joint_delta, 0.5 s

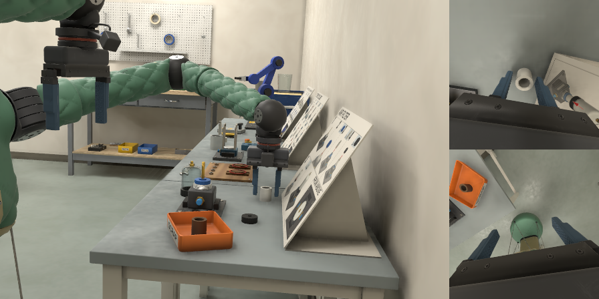R joints 120 49 -89 126 -61 97 -95, 541 -144 1061, 0 0 -100, -10 -100 0, 110. L joints 120 60 -125 105 102 -78 141, 748 414 827, 0 0 -100, 98 20 0, 47. Torso joints 453. Camera 1039 -846 1166, -31 93 -17, 95 32 5

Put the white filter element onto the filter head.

L496501500500497503500460
